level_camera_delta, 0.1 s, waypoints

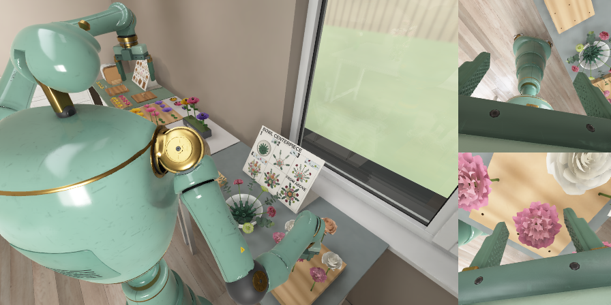R 216 824 455, -2 99 11, 99 3 -14, 73. L -372 323 929, 0 100 0, 99 0 -11, 110. Base. Camera 1816, -2 61 79, 100 3 0

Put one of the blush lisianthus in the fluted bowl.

R499500500500499501460 L500500500500500500500 B500500500
